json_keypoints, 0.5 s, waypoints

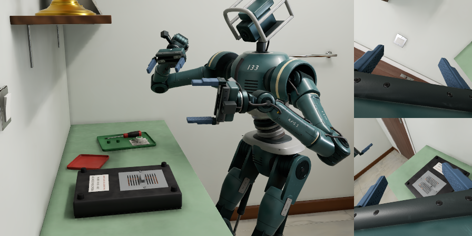R 436 -99 456, 70 56 -44, 59 -80 -9, 110. L 574 332 420, 94 -33 4, -6 -30 -95, 110. Base. Camera 1179 1267 659, -49 -83 -25, -86 51 -1
{"right": {"points": [351.9, -167.1, 508.7, 397.4, -47.4, 461.6, 474.4, -151.6, 450.5]}, "left": {"points": [460.6, 370.8, 415.7, 569.7, 312.0, 358.6, 578.1, 351.0, 482.3]}, "base": [0.0, 0.0, 0.000]}

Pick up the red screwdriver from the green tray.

{"right": {"points": [351.8, -167.1, 508.9, 397.2, -47.3, 461.8, 474.2, -151.5, 450.7]}, "left": {"points": [468.2, 304.0, 433.3, 602.5, 279.7, 435.2, 529.8, 233.5, 532.6]}}
